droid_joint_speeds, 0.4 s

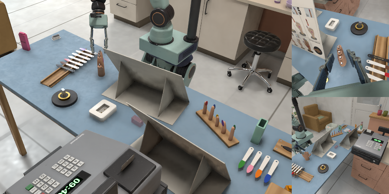R joints 78 16 19 131 44 52 45, 339 -188 158, 47 42 -78, 68 -73 2, 52. Torso joints 330. Base. Camera 1279 861 998, -61 -46 -65, -62 78 2

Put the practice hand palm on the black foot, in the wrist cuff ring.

[0.02, 0.07, -0.04, 0.01, 0.00, -0.05, -0.06, 0.62, 0.000, 0.000, 0.000, 0.000]
